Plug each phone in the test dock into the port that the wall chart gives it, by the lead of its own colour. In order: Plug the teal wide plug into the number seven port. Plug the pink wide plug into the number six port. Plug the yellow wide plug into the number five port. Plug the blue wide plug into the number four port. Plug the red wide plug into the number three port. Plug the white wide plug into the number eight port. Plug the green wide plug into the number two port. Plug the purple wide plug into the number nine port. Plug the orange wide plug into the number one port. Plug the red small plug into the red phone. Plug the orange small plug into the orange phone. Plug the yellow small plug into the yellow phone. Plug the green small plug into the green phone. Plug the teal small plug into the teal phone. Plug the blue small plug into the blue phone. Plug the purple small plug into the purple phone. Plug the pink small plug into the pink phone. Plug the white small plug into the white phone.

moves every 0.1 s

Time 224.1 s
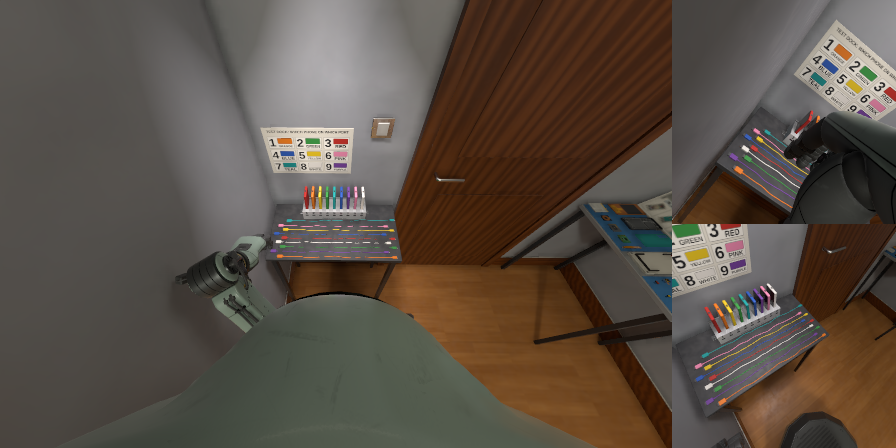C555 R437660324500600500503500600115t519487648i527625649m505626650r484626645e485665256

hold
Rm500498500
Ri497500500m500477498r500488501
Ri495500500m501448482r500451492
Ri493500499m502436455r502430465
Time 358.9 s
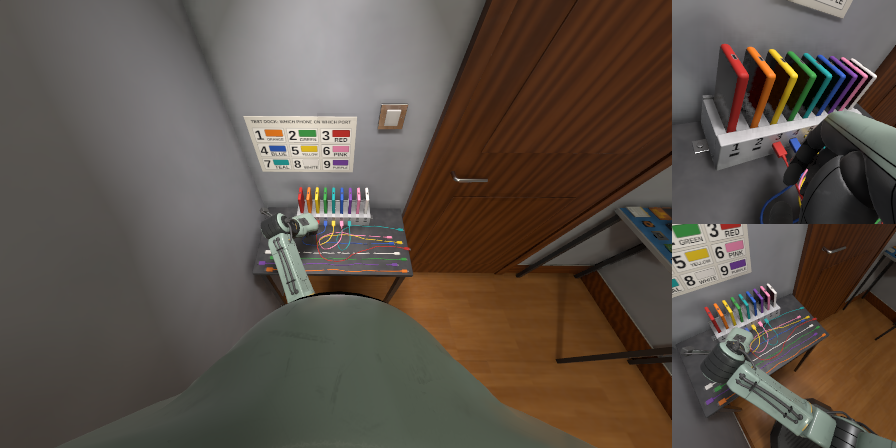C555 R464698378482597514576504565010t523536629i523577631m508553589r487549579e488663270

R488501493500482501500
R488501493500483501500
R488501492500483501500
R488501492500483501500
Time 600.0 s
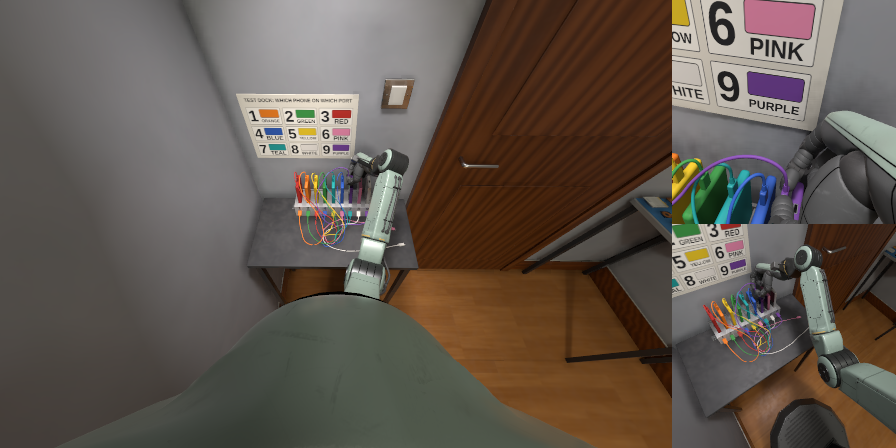C555 R513656415449586506511499599000t523542629i525568631m508554576r487552567e519644306

R509501501502499502500
R505503501
R502504501
R500505500501500500500
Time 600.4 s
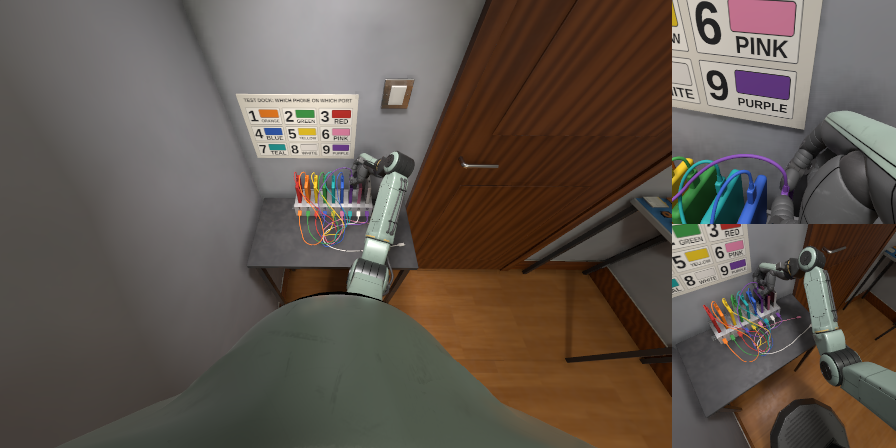C555 R515657415448585507510497600000t523542629i525568631m508554576r487552567e520644305

R500506500
R500507500t501509496i501491495r500500501
R499508500t501511495i502489494
R498509500499500500500t501513494i502488493
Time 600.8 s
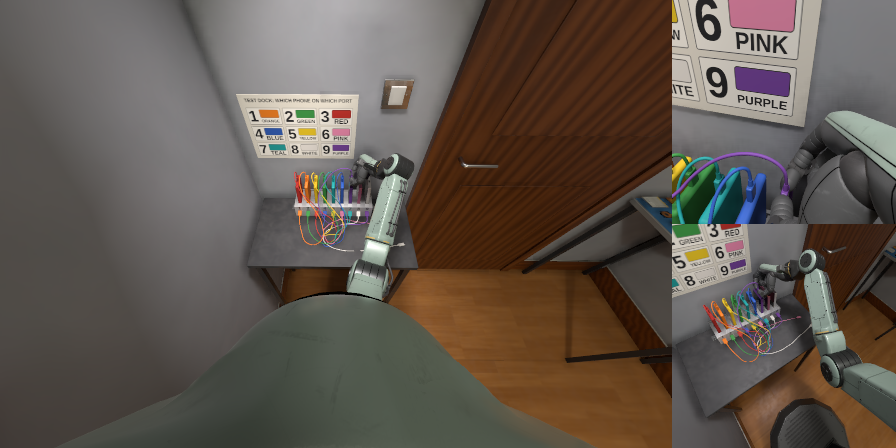C555 R516658416448585509510496599000t524542628i524568631m508554576r487552567e520644305

Rt501515493i503486492
Rt501517492i503485491
Rt501518490i503483490
Rt501518491
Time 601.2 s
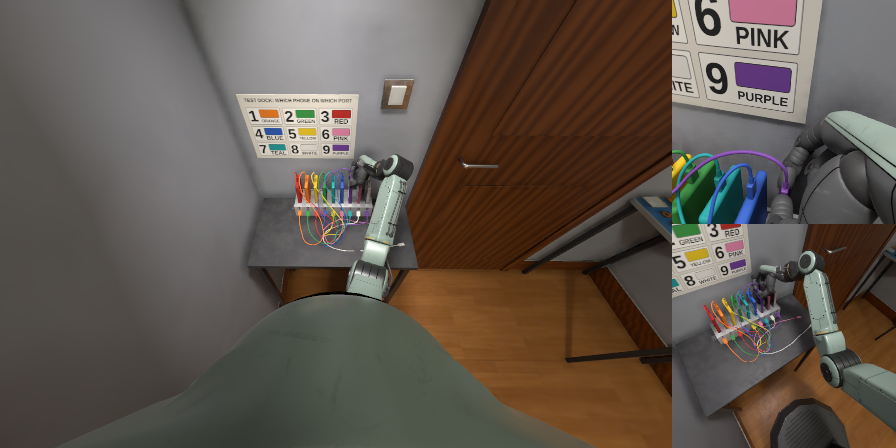C555 R515659415448585508510496599000t524542628i528568630m508554576r487552568e520645305

Ri500483490
hold
R499507500
R498509500
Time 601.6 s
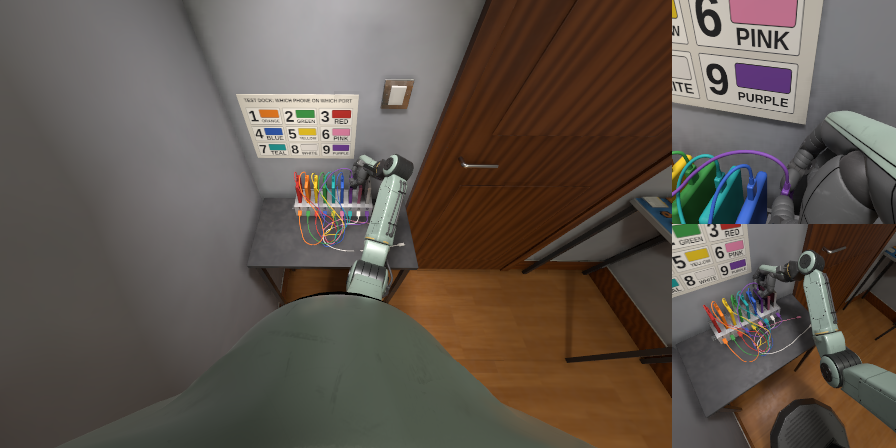C555 R515659416448585508510496599000t523542628i524569631m508554576r487552568e520645305

R498511500
R498512500
R499512500
hold
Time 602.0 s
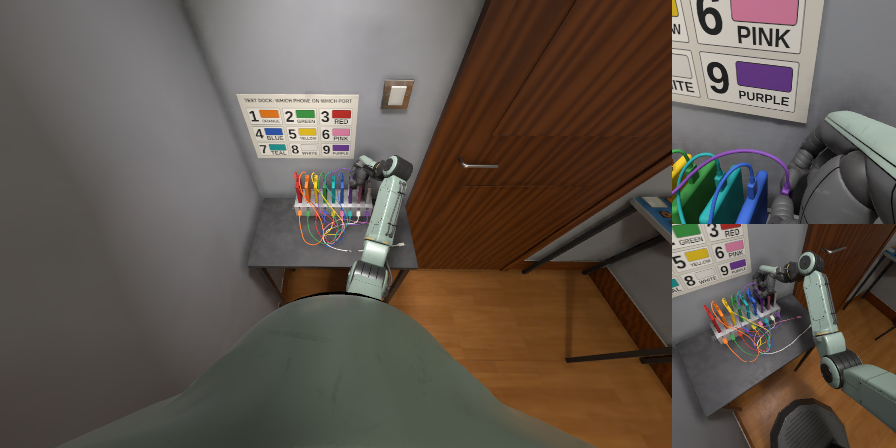C555 R515660416448585509510496599000t524542628i524569631m508554576r487552568e520645305

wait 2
R499509500
R499506500
R500503500
R500500500t501514493i503487492
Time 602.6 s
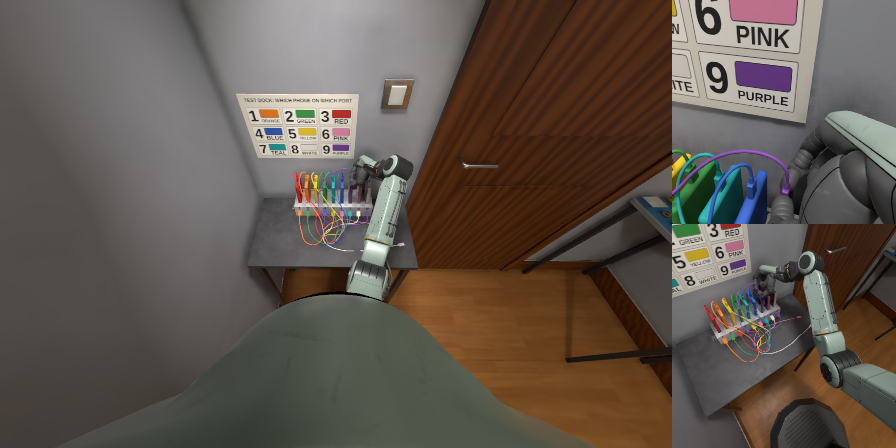C555 R515659415448585508510496599000t523542628i524568631m508554576r487552568e520645305

Rt500505498i501495498
Rt500499500i499500500
Ri499501500
Rt500499500
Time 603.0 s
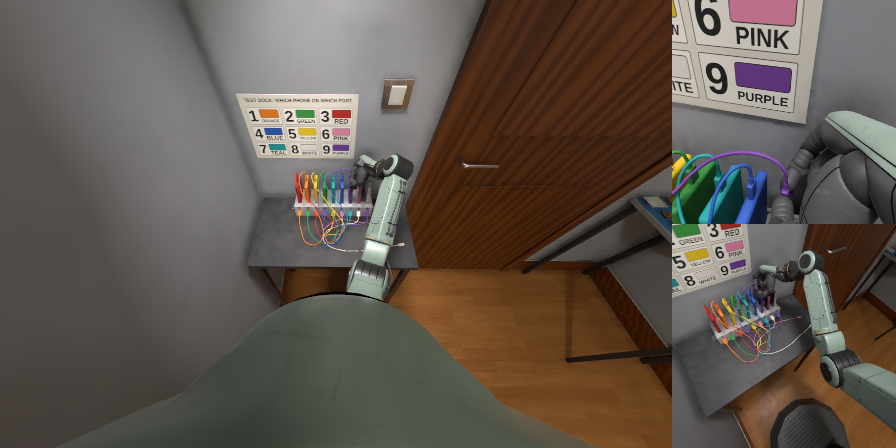C555 R515659415448585508510497599002t523541629i524569631m508554576r487552568e520645305

Rt500499500i500501500
Rt500497500i499503500
Rt500496500i499504500
hold
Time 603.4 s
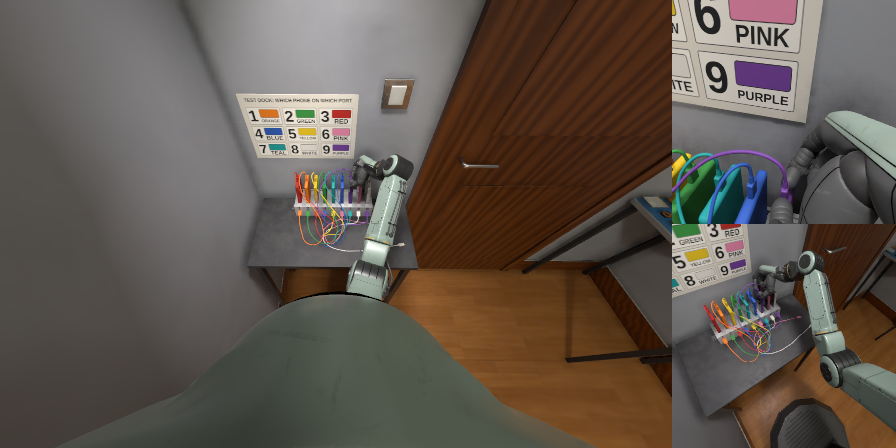C555 R515660415448585508510497599006t523538629i524572631m508554576r487552568e520645304

Rt500499500m500499506r500498505
Rt499502500m500498509r500499506
Rt499502500m500498509r500499506
R500499500m500500507r500499506
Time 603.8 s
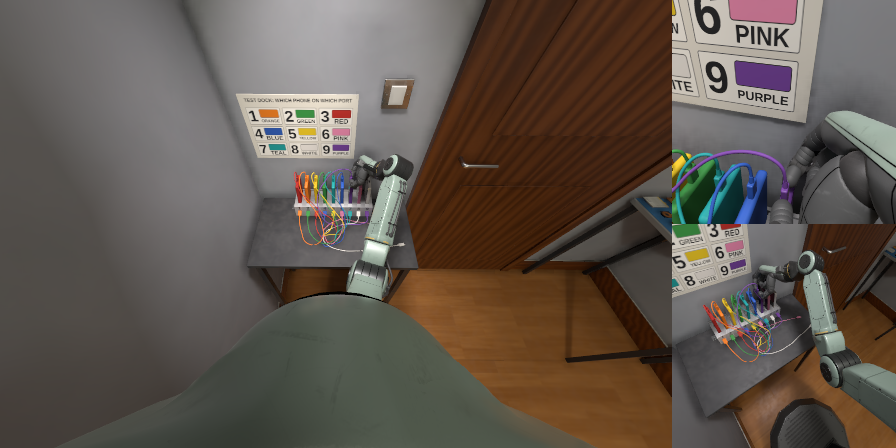C555 R515660415448585508510497599006t522538629i524574631m508552584r487550573e520645304

R500498500499500497500m500499504r500499505
R501497500498501495500m500500503r500499505
R501497500497501494500m500500502
R500497500497501494500
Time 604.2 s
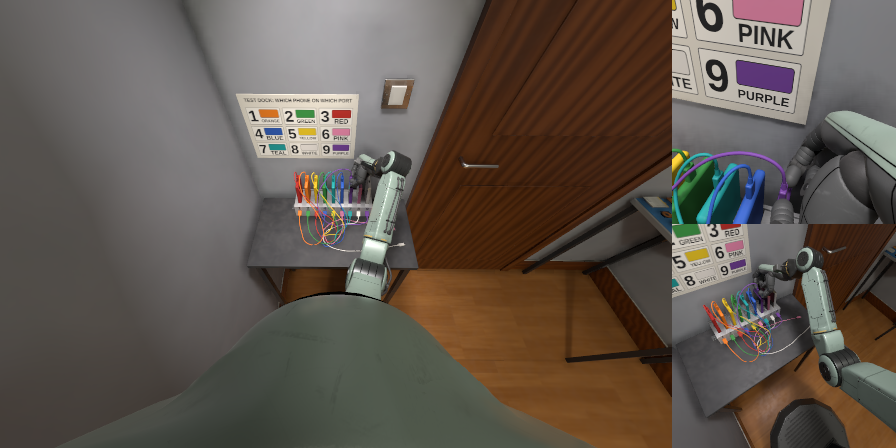C555 R516659415453588506510499599005t522539629i524574631m508552588r487549579e519644306

R500498500498501496500
Ri500500499
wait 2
Ri500501500
R499500500t500501500i500499500
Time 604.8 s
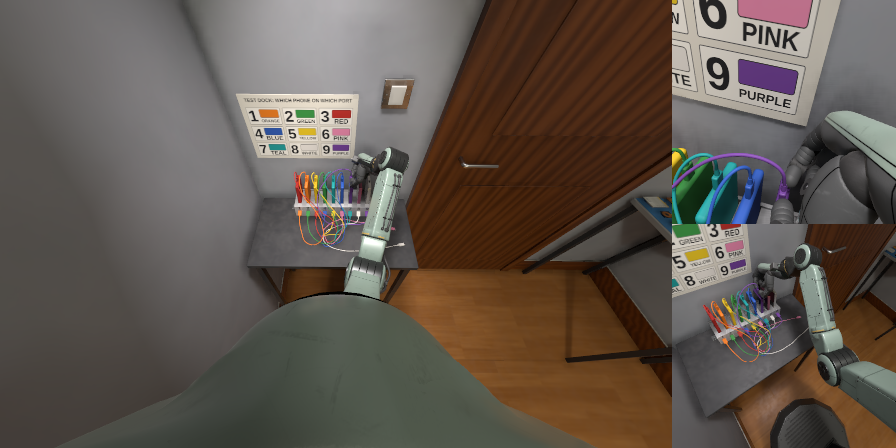C555 R516658415456590505511500599005t522539629i524574630m508552589r487549580e518643307

Rt500504500i500496500
hold
Rt500504500i501495500
Rt500499500i500499500
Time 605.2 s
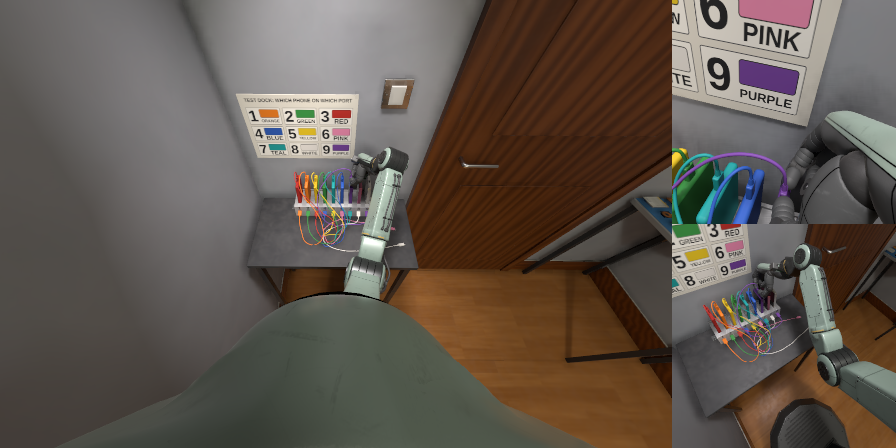C555 R516658415456590505511500599000t522542629i524571631m508552589r487549580e518643307

Rt501505497i501494497m500500499r500500498
Rt501512493i502488493m500500496r500500496
Rt502517491i503485491
Rm500500496r500500496
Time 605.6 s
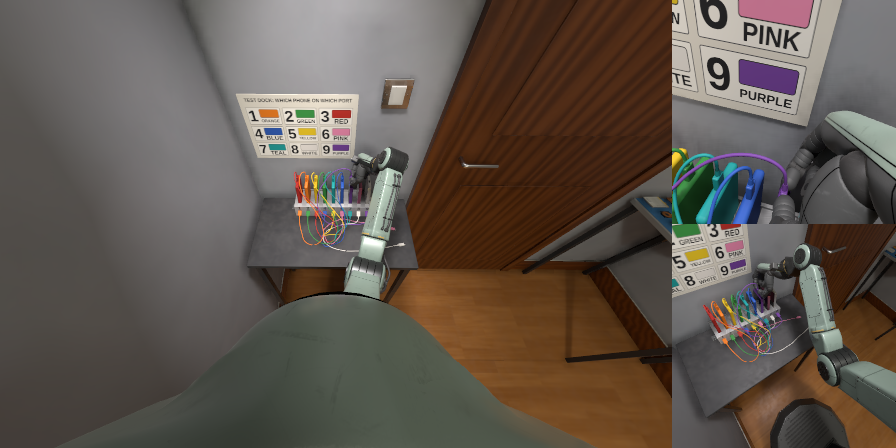C555 R516658415456590505511500599000t522543628i524569630m508552586r487549576e518643307

Rt502517491i503484491m500500496r500500497
Rm500500496r500500497
R500500500m500500496r500501497
Rm500500496r500501497
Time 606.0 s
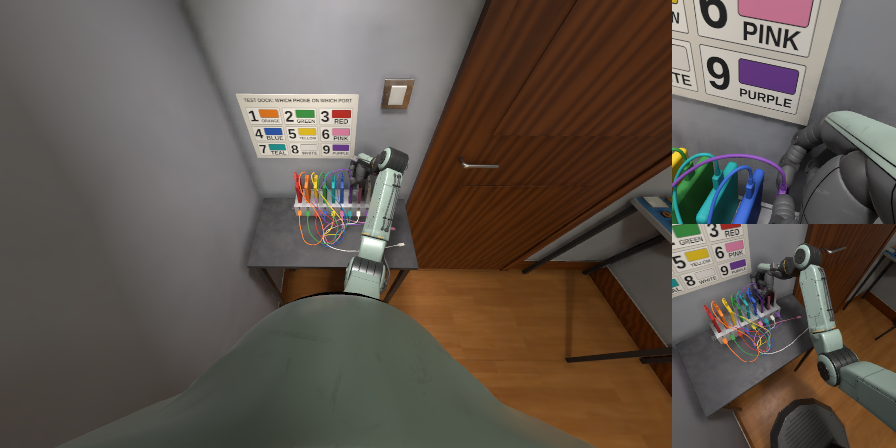C555 R516658415456590505511500599000t523543628i530568630m508552581r487549573e518643307

hold
Rt502517491m500501497r500501497
hold
R499502500
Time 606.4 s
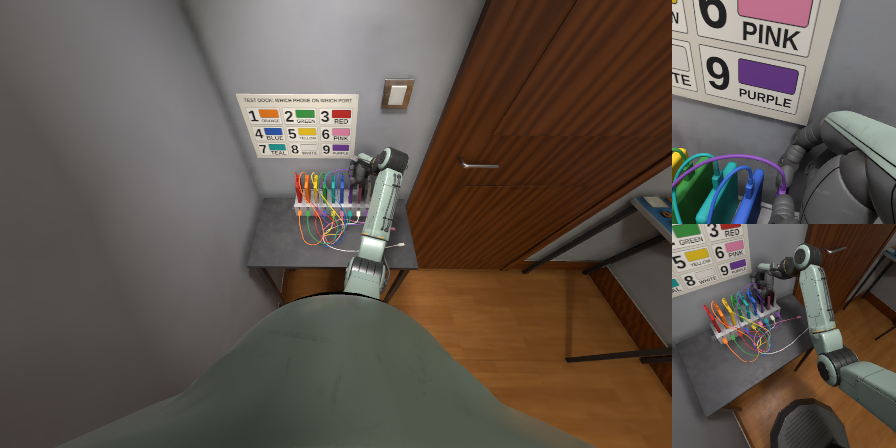C555 R516658415456590505512500599000t523543628i530568630m508553577r487551569e518643307

R499504500i498484490m500501499r500501498
R500507499
R500509500
R500512499
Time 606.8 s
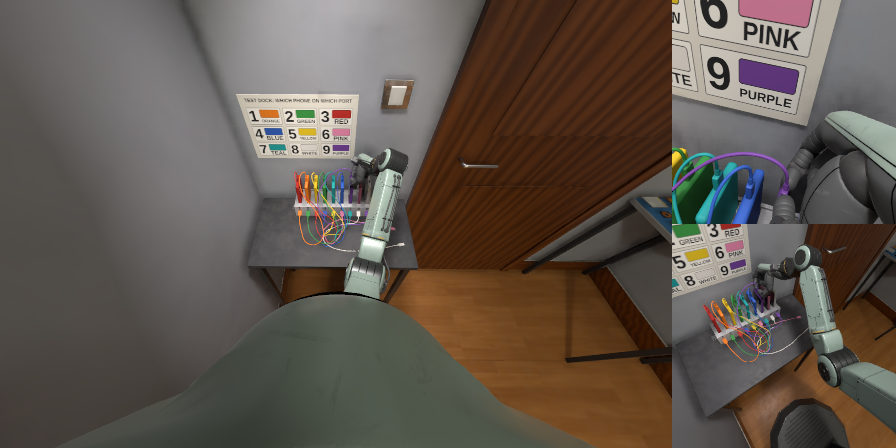C555 R516659416456590506511499599000t522543628i524569630m508554576r487552567e518644307

R499513499
R499513499
hold
Ri503484491
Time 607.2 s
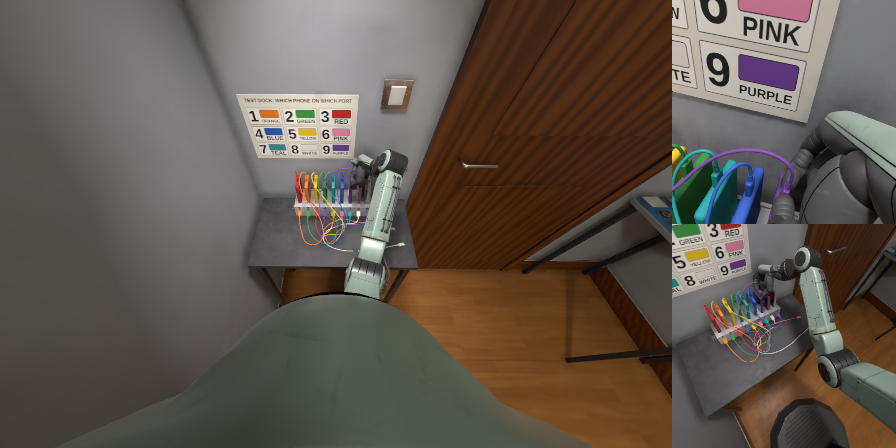C555 R516660416456590506511499599000t523543628i524569630m508554576r487552567e518644307

hold
hold
R499506500
R499503500t502517492i498484490
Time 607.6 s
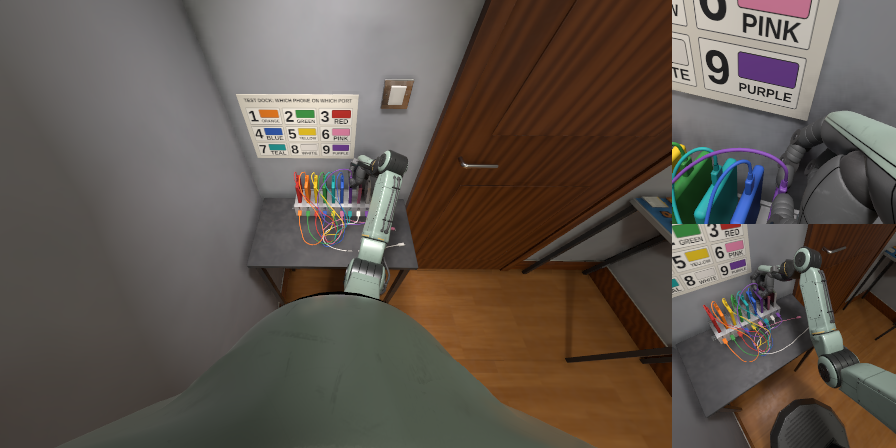C555 R516660415456590505512500599000t524543627i530569630m508554576r487552567e518644306

R500500501
R500499500t502513495i498487493
R500500500t502505498i503494497
R500500500t501500499i505499499
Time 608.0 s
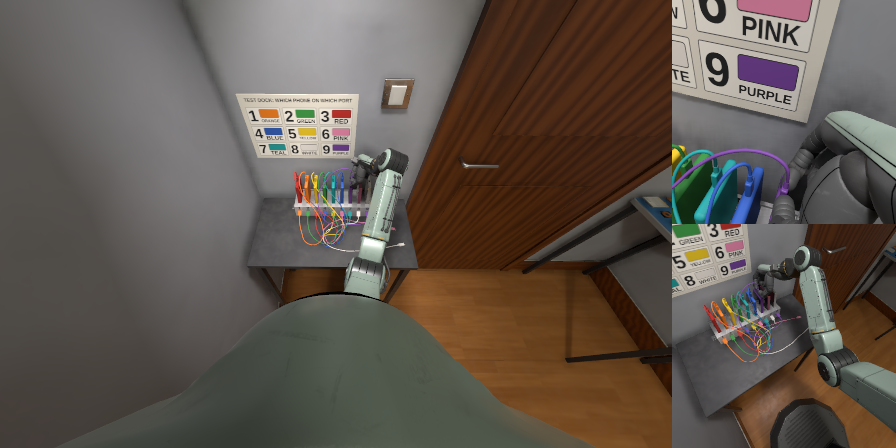C555 R516659415456590505511500599000t523543628i525569631m508554576r487552567e518644306

Rt501499499i505500500
Ri503501499
Rt501499500i501501500
Rt500498500i500504500m500499503r500499503
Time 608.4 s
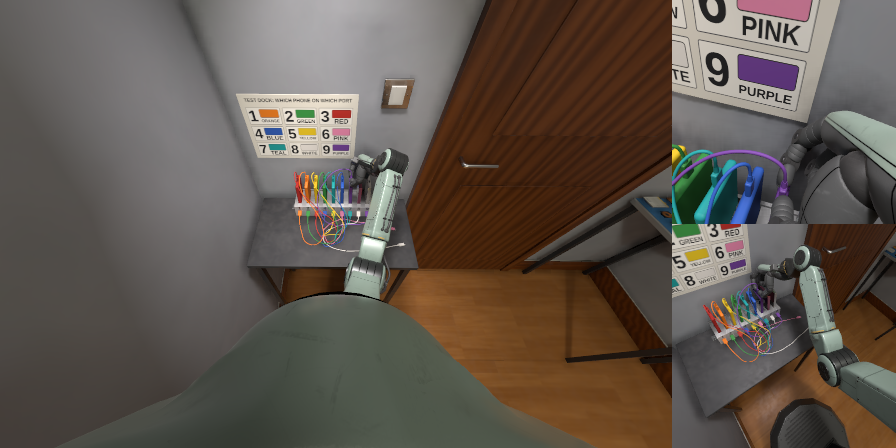C555 R516659415456590505511500599002t524541628i530571630m508554576r487552567e518643306

Rt500497500
Ri499502500
Rt499500500i499502500
Rt500501500
hold
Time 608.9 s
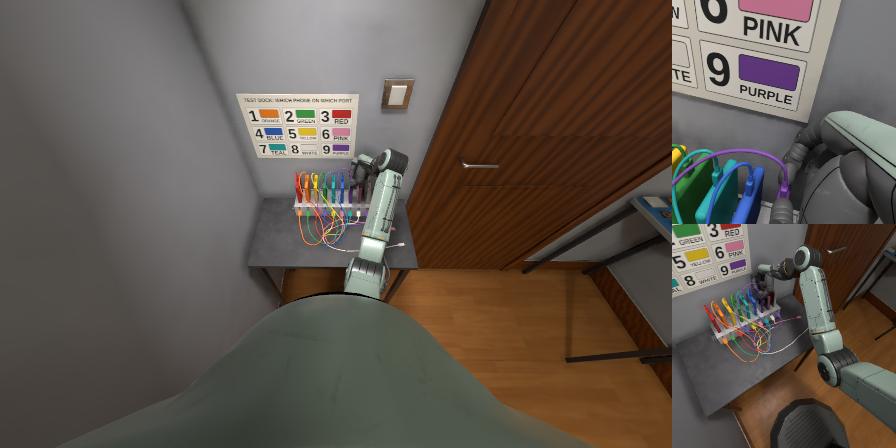C555 R516659415456590505511500599004t523540628i529573630m508553579r487551570e518644306

hold
R500498501500500500500
R500496501
R500496501
Ri500502501
